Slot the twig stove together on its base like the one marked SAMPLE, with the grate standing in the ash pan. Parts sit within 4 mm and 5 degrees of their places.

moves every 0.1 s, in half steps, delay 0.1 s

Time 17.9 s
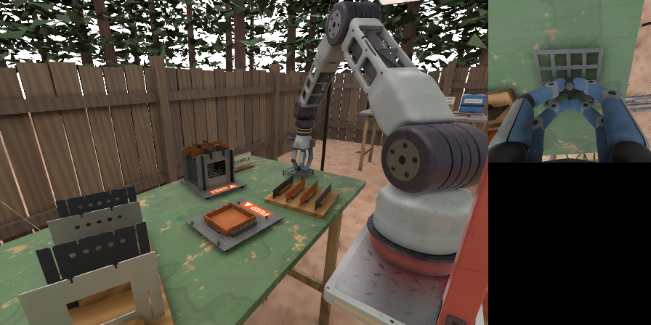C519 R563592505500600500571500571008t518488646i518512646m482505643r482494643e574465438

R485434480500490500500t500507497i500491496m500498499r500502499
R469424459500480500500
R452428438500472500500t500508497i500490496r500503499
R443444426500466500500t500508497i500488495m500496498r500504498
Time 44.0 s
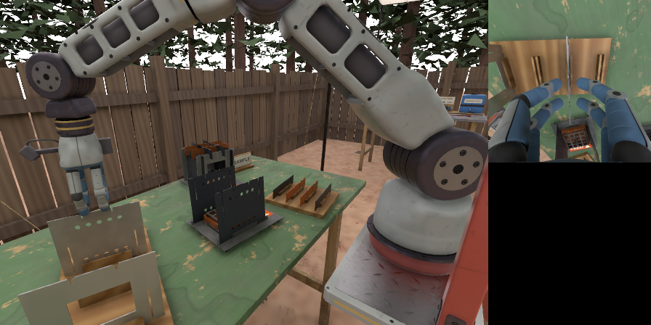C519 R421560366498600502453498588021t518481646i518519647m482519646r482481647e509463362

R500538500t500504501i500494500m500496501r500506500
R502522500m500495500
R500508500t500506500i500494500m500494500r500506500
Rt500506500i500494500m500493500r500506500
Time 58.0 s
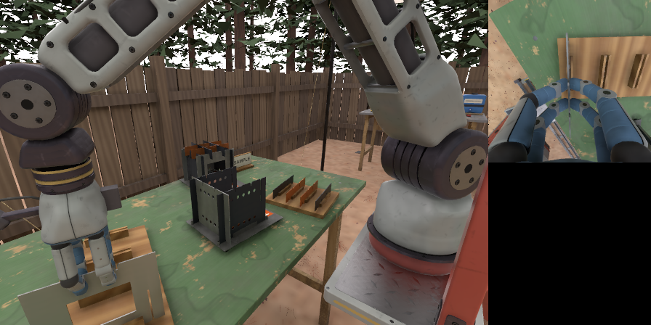C519 R445566322499600502452497588000t518493646i518505646m482505646r482493646e522453341

R500458500t501524485i500464474
R502442500
R503436505500498500500
R511438521500490500500
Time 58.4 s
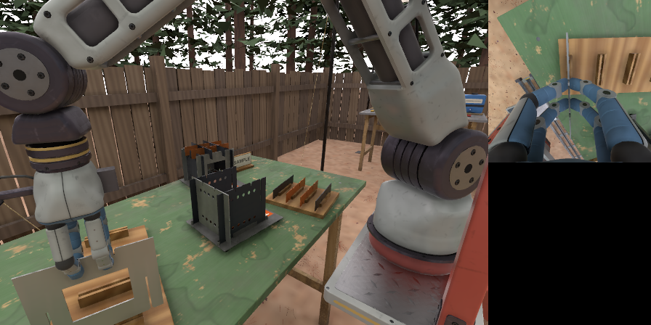C519 R445558322499600502452497588000t518494645i518505646m482505646r482494646e525451342

R523448541500478500500
R534452560499468498500
R540448570500464498500
R542448577500460498500
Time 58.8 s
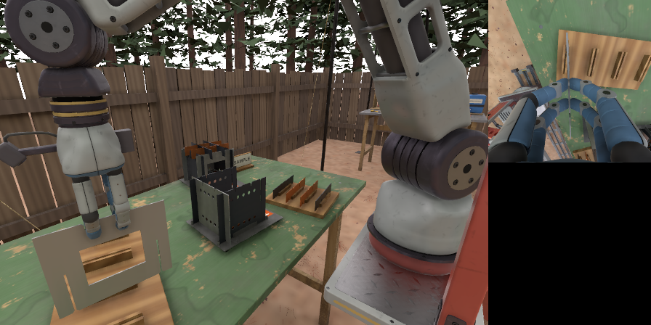C519 R450547331499600501438498579000t519494645i518505646m482505646r482494646e533445347

R544450577500460498500
R544454577500460498500
R543452575500460498500
R542454577500460498500
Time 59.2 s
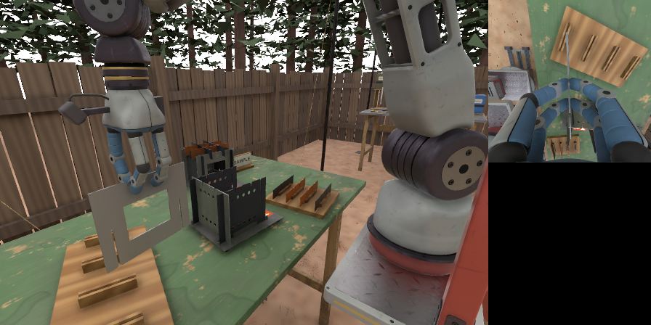C519 R459538347498600501419498558000t519494645i518505646m482505646r482494646e544438354

R542458577500460498500
R544460577500460498500
R542460577500460498500
R544462577500460498500
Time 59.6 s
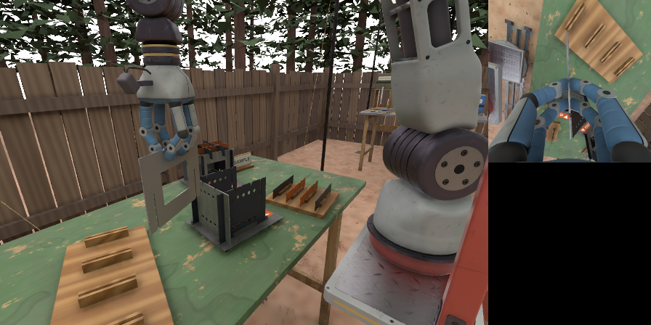C519 R468529362499600501406499533000t519494645i518505646m482505646r482494646e555434359

R543464575500458498500
R543466575502458499500
R543466575502460500500
R544470577500460500500
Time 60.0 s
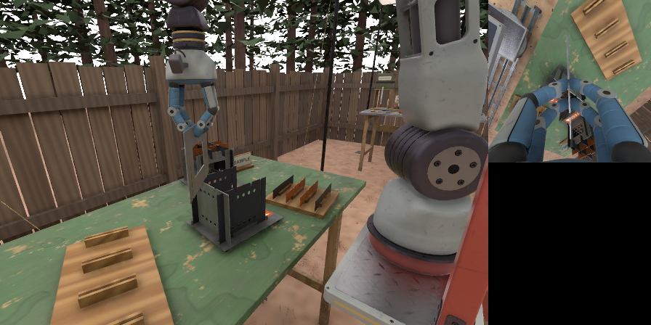C519 R477522378499600501400499505000t519494645i518505646m482505646r482494646e564432363

R544472577500460498500
R542476577500460498500
R543480575500460498500
R544486577500460498500
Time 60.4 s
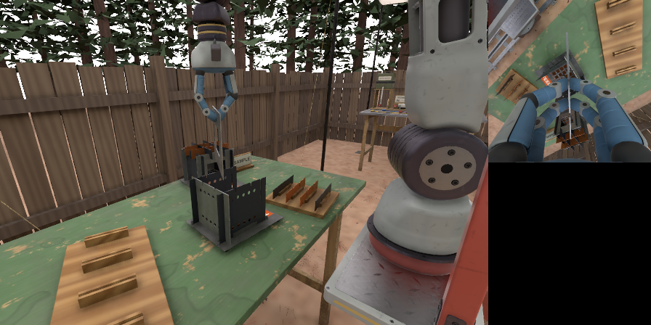C519 R485517393499600500403499477000t519494645i518505646m482505646r482494646e571430364

R545490575500460498500
R542498577500458498500
R543510575500460498500
R540534570500462500500
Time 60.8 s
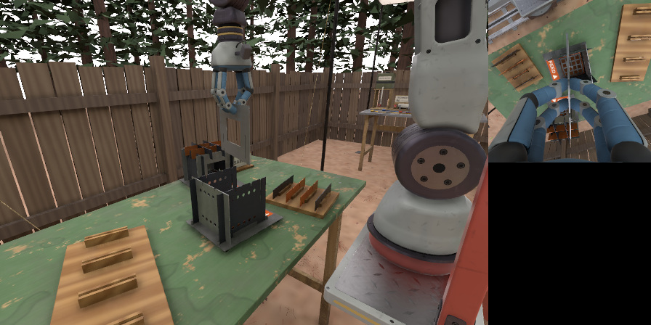C519 R494516409499600500413499450000t519494645i518505646m482505646r482494646e575430366

R534556560502468500500
R523560539502478499500
R512550518
R503528505500496500500
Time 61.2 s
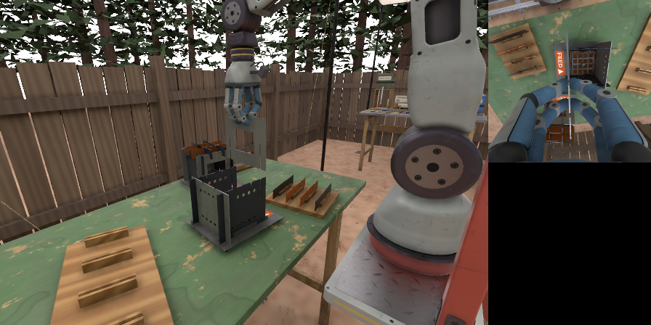C519 R500527419500600500425500434000t519494645i518505646m482505646r482494646e573431369

hold
hold
hold
R500506498
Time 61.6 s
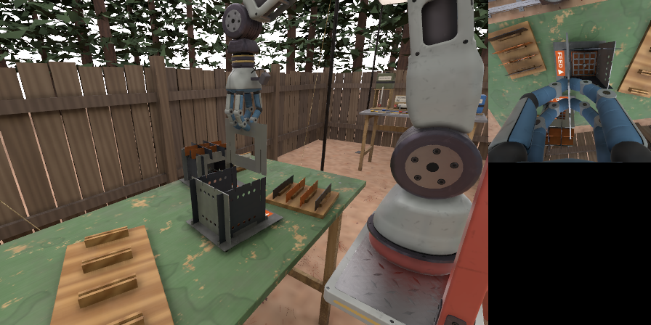C519 R500529420499600500425499434000t519494645i518505646m482505646r482494646e572431370

R501516496500502502500
R500522498
R500524500
R500530500
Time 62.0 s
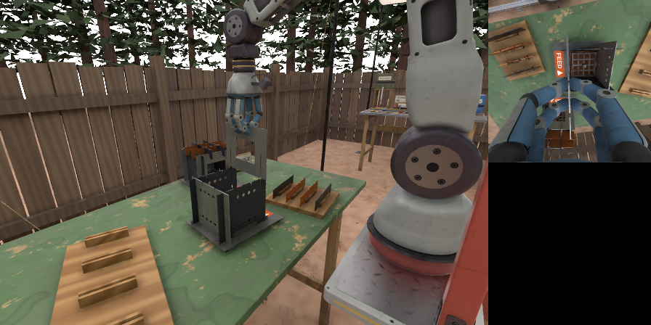C519 R500533420498600500425499434000t519494645i518505646m482505646r482494646e571431371

R500538498
R500544500
R500550502
R500548500
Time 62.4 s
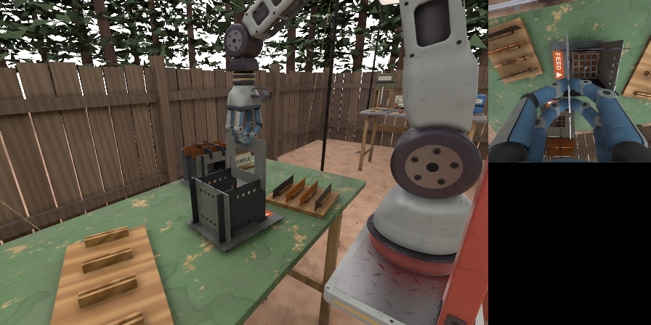C519 R500541419499600500425499434000t519494645i518505646m482505646r482494646e568432373

R500544500
R500534498
R500528500
R500526500
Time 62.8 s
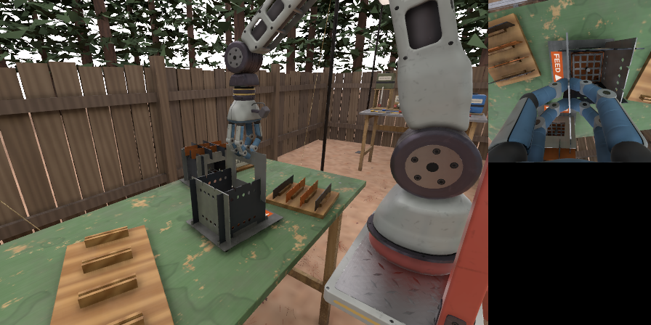C519 R500550420499600500425499434000t519494645i518505646m482505646r482494646e564433375

R500530500t499524485i501464474m501465476r501536475
R500536500
R500544500
R500546500
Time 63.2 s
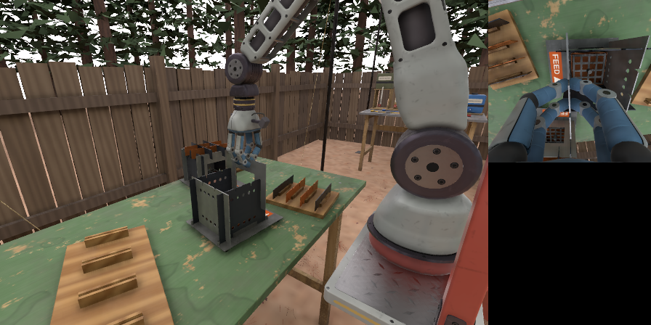C519 R500557420499600500425499434000t518494645i518505646m482505646r482494646e561434378

R500544500
R500536500
R500528500
R500518498
